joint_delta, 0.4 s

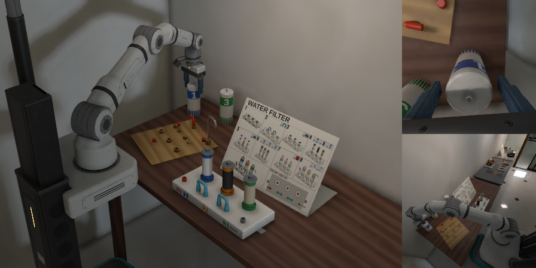R joints -21 63 55 -1 63 21, 732 252 134, 0 -1 -100, 0 100 -1, 80. Torso joints 538. Base. Camera -796 -1515 1375, 56 63 -54, 75 -67 0

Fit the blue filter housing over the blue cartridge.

R500511497500493500460 B500500500
